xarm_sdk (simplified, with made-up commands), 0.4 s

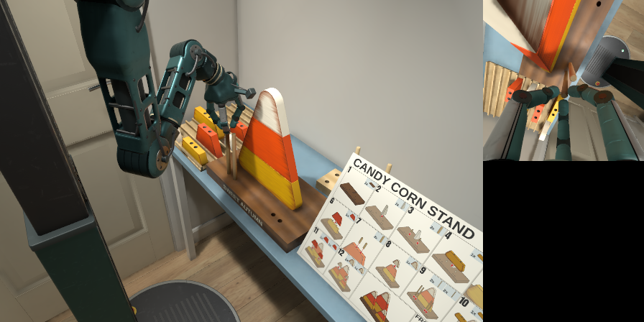R 340 128 218, 9 -4 -100, -100 2 -9, 17, tips 0 -17 152, 15 9 152, -15 8 152. Base. Camera -55 -629 780, 39 67 -63, 86 -51 -2
arm.set_servo_cartesian([340.0, 127.8, 217.8, -175.0, -2.4, -91.4])
arm.set_gripper_position(100)
arm.move_thumb(0.0, -16.8, 151.8)
arm.move_index(14.9, 8.6, 151.8)
arm.move_middle(-14.7, 8.5, 151.9)
base.move(0.0, 0.0, 0.0)

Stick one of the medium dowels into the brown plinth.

arm.set_servo_cartesian([339.9, 127.7, 232.0, -175.2, -2.5, -91.4])
arm.set_gripper_position(115)
arm.move_thumb(0.0, -18.7, 152.1)
arm.move_index(15.1, 8.8, 152.0)
arm.move_middle(-15.2, 8.6, 152.2)
base.move(-0.1, 0.0, 0.0)
